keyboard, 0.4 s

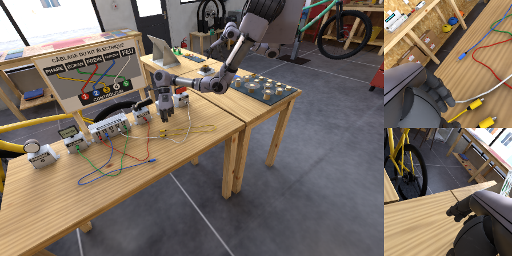R 146 458 1397, -1 100 -2, -91 0 42, 96, tips 15 -12 123, 26 106 124, 5 106 125, -16 106 122, -40 102 103. L -193 574 801, -3 100 0, -13 -1 99, 23, tips 15 -28 124, 22 -65 125, 5 -66 126, -11 -40 66, -27 -38 59. Base. Camera 672, -5 63 77, 100 7 0

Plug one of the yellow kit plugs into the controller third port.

L> a6 f13 w1
